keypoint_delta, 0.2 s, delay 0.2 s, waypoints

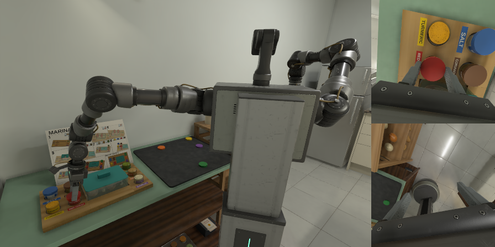R 681 222 1175, 0 100 0, 98 0 -22, 110. L -484 559 693, -17 98 -13, -59 1 81, 56. Base. Camera 1402, 1 30 95, 100 -3 0

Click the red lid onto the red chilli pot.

R503501500499500499499500499 L501506500507499489493499508 B500500499
